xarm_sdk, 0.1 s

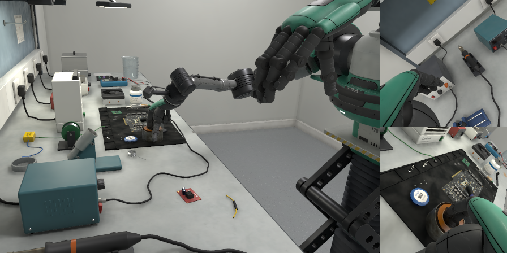R 577 -314 890, 3 -2 -100, 30 -95 2, 96, tips 72 -30 100, 21 92 127, 4 75 126, -10 40 66, -22 39 59. L 506 270 1172, 0 0 -100, -100 0 0, 96, tips 15 12 123, 21 -106 124, 4 -106 125, -13 -107 122, -28 -104 102. Camera 784 639 1268, -30 -89 -34, -95 30 4
right.set_servo_cartesian([577.0, -313.7, 889.8, 178.6, -1.2, 17.7])
right.set_gripper_position(850)
right.move_thumb(71.9, -29.7, 99.7)
right.move_index(21.4, 91.6, 127.0)
right.move_middle(3.5, 75.5, 125.6)
right.move_ring(-9.8, 40.3, 66.3)
right.move_little(-21.6, 39.4, 59.1)
left.set_servo_cartesian([505.8, 270.3, 1172.0, 180.0, 0.0, -90.0])
left.set_gripper_position(850)
left.move_thumb(15.1, 12.0, 123.1)
left.move_index(21.1, -105.7, 124.2)
left.move_middle(4.0, -106.2, 125.3)
left.move_ring(-12.5, -106.9, 121.5)
left.move_little(-28.1, -104.4, 102.2)

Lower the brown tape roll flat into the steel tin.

right.set_servo_cartesian([577.0, -314.7, 877.4, 178.6, -0.9, 17.7])
right.move_thumb(71.8, -30.2, 99.4)
right.move_index(24.2, 98.7, 125.8)
right.move_middle(2.9, 68.4, 123.6)
right.move_ring(-9.9, 40.3, 66.4)
right.move_little(-21.4, 39.3, 58.3)
left.set_servo_cartesian([505.7, 270.3, 1172.0, 180.0, 0.0, -90.0])
